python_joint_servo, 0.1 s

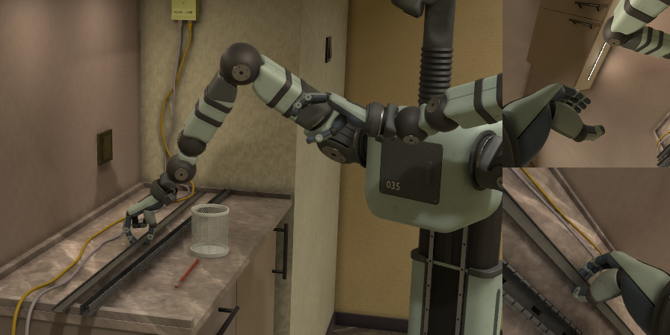R joints 133 21 -45 111 -9 15 21, 377 -567 18, 0 1 -100, 51 -86 -1, 21, tips 13 22 104, 20 56 105, 5 56 105, -9 34 55. L joints 140 33 68 142 1 49 -60, 374 -88 354, 60 -62 -51, -18 51 -84, 44, tips 12 -11 104, 18 -68 105, 3 -68 105, -10 -69 102. Torso joints 698. Camera 1569 872 609, -72 -66 -22, -68 73 2
right.servo_j([2.316, 0.372, -0.790, 1.943, -0.155, 0.258, 0.368])
right.gripper.move(0.021)
right.move_thumb(0.013, 0.022, 0.104)
right.move_index(0.020, 0.056, 0.105)
right.move_middle(0.005, 0.056, 0.105)
right.move_ring(-0.009, 0.034, 0.055)
left.servo_j([2.438, 0.584, 1.188, 2.482, 0.016, 0.854, -1.056])
left.gripper.move(0.044)
left.move_thumb(0.012, -0.011, 0.104)
left.move_index(0.018, -0.068, 0.105)
left.move_middle(0.003, -0.068, 0.105)
left.move_ring(-0.010, -0.069, 0.102)
torso.move(0.698)

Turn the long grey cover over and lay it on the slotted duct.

right.gripper.move(0.002)
right.move_thumb(0.016, 0.050, 0.092)
right.move_index(0.018, 0.041, 0.100)
right.move_middle(0.005, 0.044, 0.099)
right.move_ring(-0.009, 0.034, 0.053)
left.move_ring(-0.010, -0.068, 0.102)
